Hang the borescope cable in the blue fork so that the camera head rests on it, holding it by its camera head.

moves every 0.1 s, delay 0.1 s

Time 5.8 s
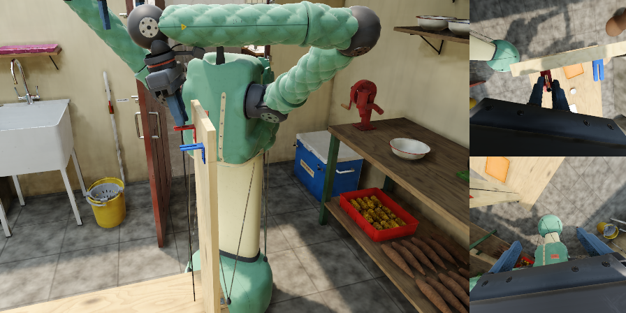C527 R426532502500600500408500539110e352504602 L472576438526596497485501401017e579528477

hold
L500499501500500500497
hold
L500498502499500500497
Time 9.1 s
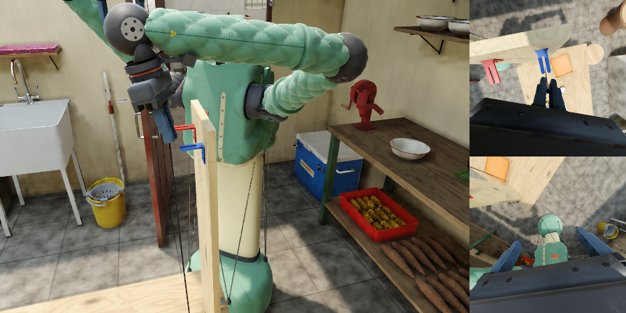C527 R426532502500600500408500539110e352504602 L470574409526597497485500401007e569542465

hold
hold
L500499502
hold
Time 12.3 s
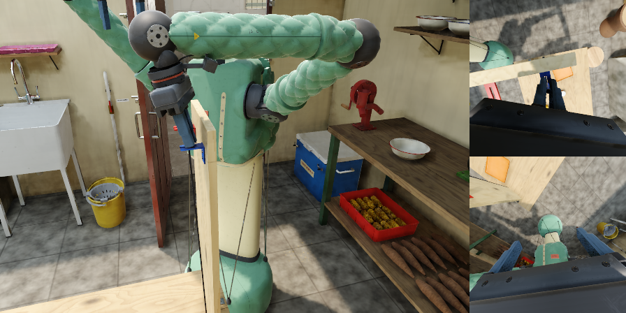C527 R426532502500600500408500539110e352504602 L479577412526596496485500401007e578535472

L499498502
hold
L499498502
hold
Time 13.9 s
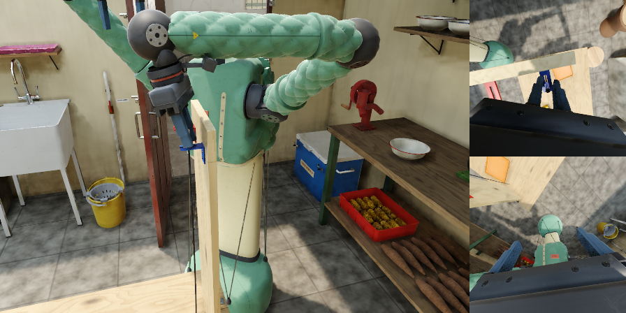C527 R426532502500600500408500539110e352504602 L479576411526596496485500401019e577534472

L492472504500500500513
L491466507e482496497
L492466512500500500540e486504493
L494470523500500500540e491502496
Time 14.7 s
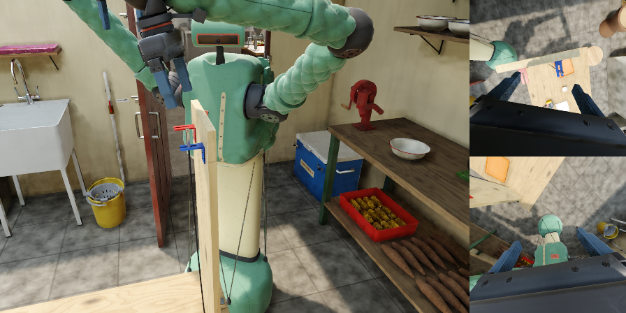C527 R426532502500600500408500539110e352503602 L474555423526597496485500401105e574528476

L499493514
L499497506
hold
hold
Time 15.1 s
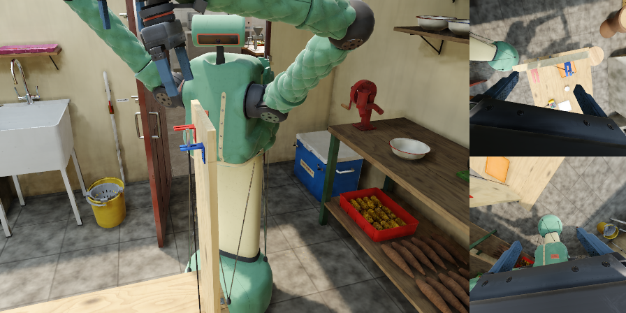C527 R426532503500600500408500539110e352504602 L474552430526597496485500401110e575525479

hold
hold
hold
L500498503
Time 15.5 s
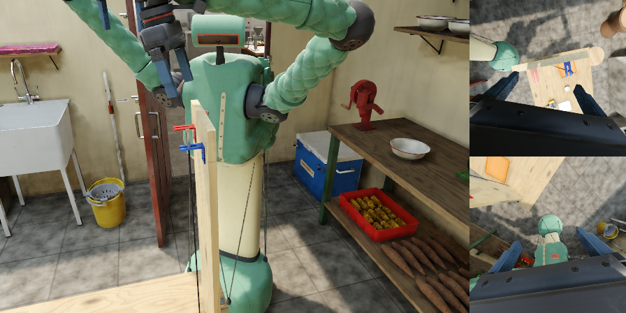C527 R426532502500600500408500539110e352504602 L474553430526597497485500401110e575525479

L500498502
hold
hold
hold
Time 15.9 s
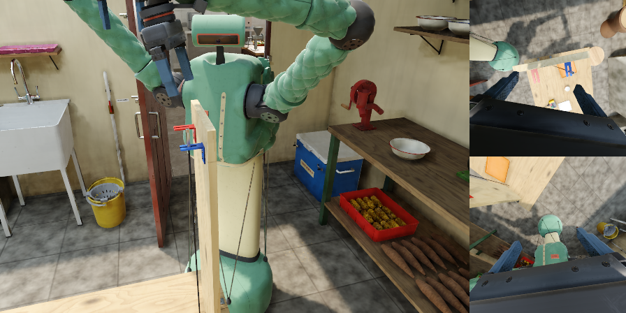C527 R426532502500600500408500539110e352504602 L474552430526597496485500401110e575525479

hold
hold
hold
hold
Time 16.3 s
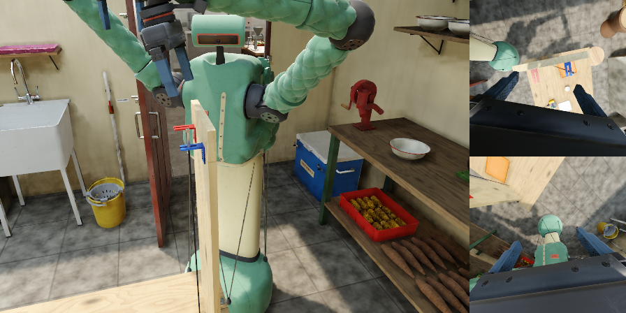C527 R426532502500600500408500539110e352504602 L474552430526597496485500401110e575525479

hold
hold
hold
hold
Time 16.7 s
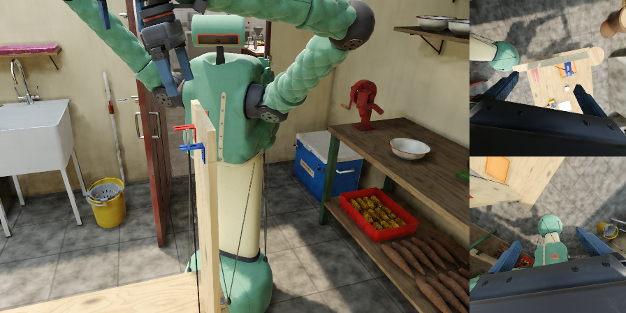C527 R426532502500600500408500539110e352504602 L474552430526597496485500401110e575525479

done
